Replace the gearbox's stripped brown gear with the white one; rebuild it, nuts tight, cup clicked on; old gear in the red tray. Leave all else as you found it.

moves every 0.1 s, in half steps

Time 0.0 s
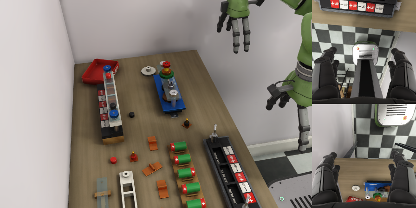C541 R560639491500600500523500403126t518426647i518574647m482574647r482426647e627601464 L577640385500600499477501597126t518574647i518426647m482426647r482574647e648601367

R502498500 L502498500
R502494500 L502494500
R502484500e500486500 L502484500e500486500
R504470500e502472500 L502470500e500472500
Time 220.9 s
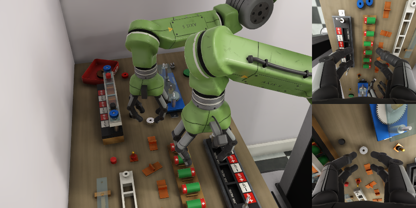C541 R488660417501600501600499490032t518476647i518524647m482524647r482476647e558592450 L520635360500600500401500483055t518536646i518464646m482464647r482536646e594590366

R502528498
R502514504
R502504504
hold
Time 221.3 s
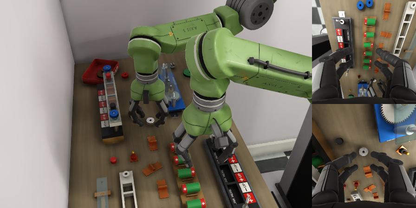C541 R488663417500600500600500492032t518476647i518524647m482524647r482476647e558593450 L520636359500600500401500483055t518536646i518464646m482464647r482536646e595590366

hold
hold
hold
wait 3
R500500504 L502498502
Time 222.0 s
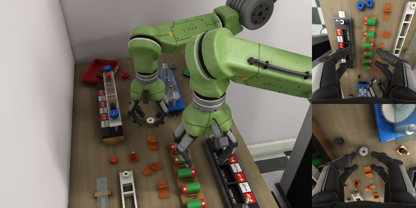C541 R488663417500600500600500492032t518476647i518524647m482524647r482476647e558593450 L520636359500600499401500483055t518536646i518464646m482464647r482536646e595590366

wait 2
R502498500
hold
R502500500
R502508500
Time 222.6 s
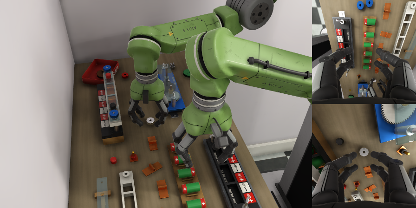C541 R488663417500600500600500492032t518476647i518524647m482524647r482476647e558593450 L520636359500600499401500483055t518536646i518464646m482464647r482536646e595590366

R502516500
R502524500
R502526502
R502518502
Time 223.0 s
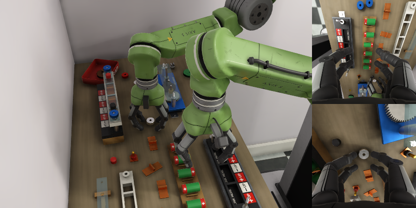C541 R488668417500600500600500492032t518476647i518524647m482524647r482476647e557593449 L520636359500600499401500483055t518536646i518464646m482464647r482536646e595590366

hold
hold
hold
Rt500506500i500494500m500494500r500506500
Rt500511500r500511500
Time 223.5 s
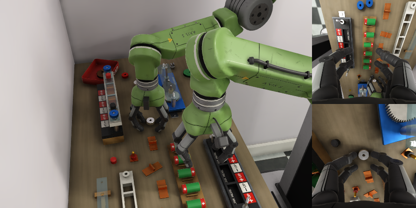C541 R488669417500600500600500492030t518477647i518523647m482523647r482477647e558593449 L520636359500600499401500483055t518536646i518464646m482464647r482536646e595590366

Rt500505500i500494500m500494500r500505500
Rt500505500i500494500m500494500r500505500
Rt500502499i500497499m500498499
Rt500507498i500492497m500493498r500507498
